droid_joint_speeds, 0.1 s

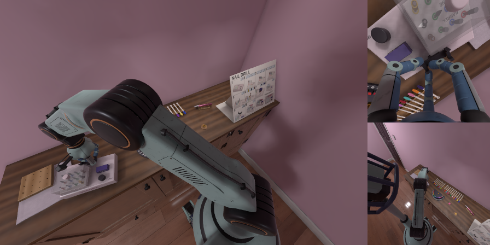R joints -40 41 76 2 50 23, 461 429 77, 4 16 -99, 96 27 9, 19, tips 0 -21 146, 8 4 141, -20 11 147. Torso joints 290. Base. Head -31 52. Camera 36 171 645, 53 -32 -78, -52 -85 0

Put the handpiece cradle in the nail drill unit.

[0.01, 0.05, -0.08, -0.04, 0.11, 0.01, 0.97, 0.000, 0.000, 0.000, 0.000, 0.000, 0.000, 0.000, 0.000, 0.000, 0.000, 0.000, 0.000, 0.00, 0.00, 0.00]
